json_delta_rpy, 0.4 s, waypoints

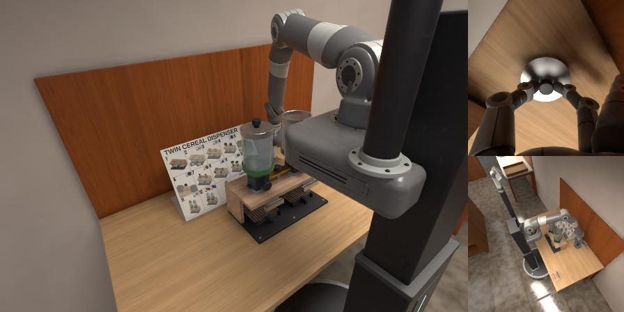R 617 -219 39, 2 -2 -100, 69 -72 3, 23, tips 0 -24 176, 30 124 157, 0 23 178, -30 124 157. Base. Camera -226 524 678, 76 -44 -48, -54 -84 -8

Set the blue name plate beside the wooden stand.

{"arm": {"position": {"x": 0.2, "y": -0.1, "z": 13.5}, "grip": 0.04, "thumb": {"thumb_x": 0.0, "thumb_y": 29.0, "thumb_z": -14.0}, "index": {"index_x": 0.0, "index_y": -13.0, "index_z": 10.3}, "middle": {"middle_x": 0.0, "middle_y": -43.1, "middle_z": -22.5}, "ring": {"ring_x": 0.0, "ring_y": -13.1, "ring_z": 10.4}}, "base": {"forward": 0.1, "left": 0.0, "turn_left": 0.0}}
